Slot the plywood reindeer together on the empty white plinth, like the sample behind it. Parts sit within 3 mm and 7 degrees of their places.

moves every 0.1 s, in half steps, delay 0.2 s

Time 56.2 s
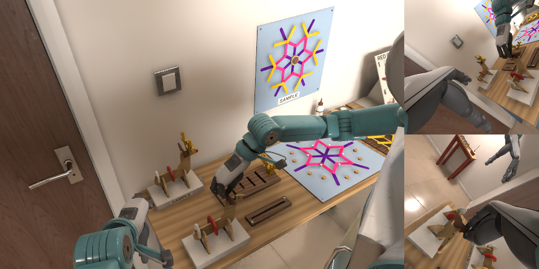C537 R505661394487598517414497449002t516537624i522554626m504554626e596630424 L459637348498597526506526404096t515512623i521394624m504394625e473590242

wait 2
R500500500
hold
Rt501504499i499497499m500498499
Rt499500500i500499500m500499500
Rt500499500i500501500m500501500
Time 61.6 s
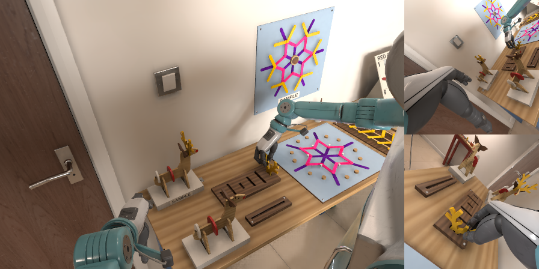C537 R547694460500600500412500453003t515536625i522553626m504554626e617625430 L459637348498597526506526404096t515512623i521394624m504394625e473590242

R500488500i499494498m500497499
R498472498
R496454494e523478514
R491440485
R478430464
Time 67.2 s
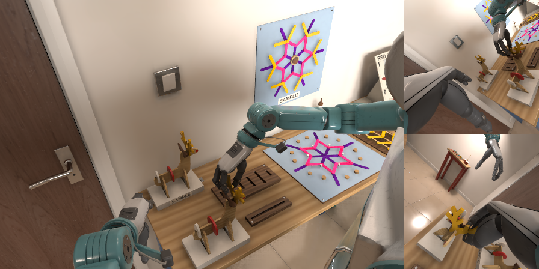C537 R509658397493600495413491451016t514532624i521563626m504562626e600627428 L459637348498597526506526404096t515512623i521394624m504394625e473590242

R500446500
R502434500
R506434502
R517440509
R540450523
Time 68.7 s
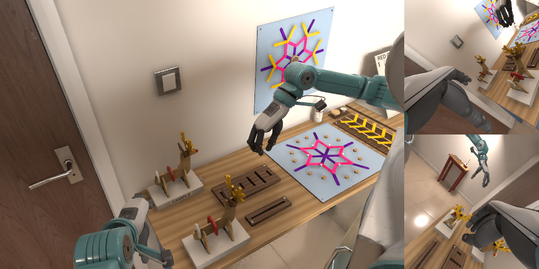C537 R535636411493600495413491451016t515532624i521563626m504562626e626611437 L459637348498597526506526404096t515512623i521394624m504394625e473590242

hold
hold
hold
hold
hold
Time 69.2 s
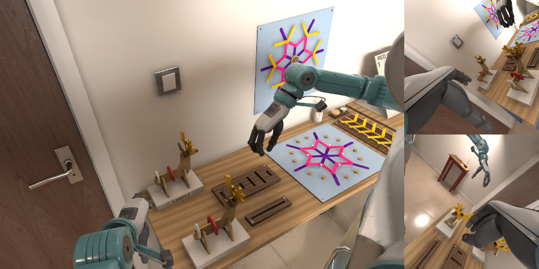C537 R535637411493600495413491451016t515532624i521563626m504562626e626611437 L459637348498597526506526404096t515512623i521394624m504394625e473590242

hold
hold
hold
hold
hold
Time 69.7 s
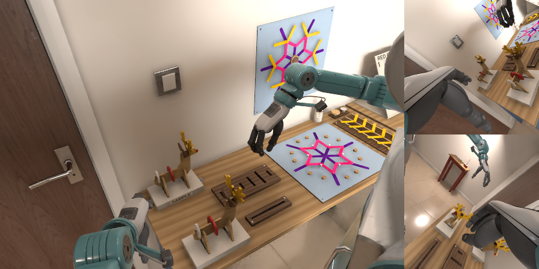C537 R535637411493600495413491451016t515532624i521563626m504562626e626611437 L459637348498597526506526404096t515512623i521394624m504394625e473590242

done
